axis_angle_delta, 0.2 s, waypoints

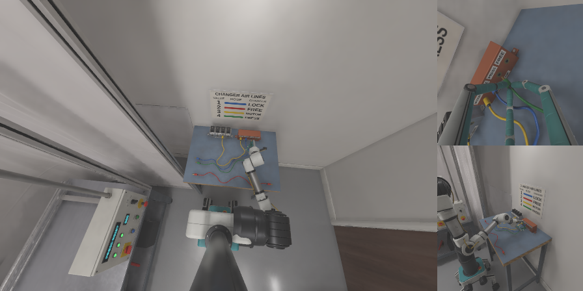R 621 -221 47, 74 0 -68, -68 0 -74, 9, tips 0 -14 199, 9 4 200, -9 4 200. Base. Camera 37 -1 1151, 45 5 -89, 9 -100 0

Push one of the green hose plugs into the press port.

position: 0.3 -0.1 0.0; rotation: 0.04 0.04 1.00 1.3; gripper: 0.0; thumb: 0.0 0.0 0.0; index: -1.1 -0.2 -0.3; middle: 1.1 -0.2 -0.3
base: 0.0 0.0 0.0
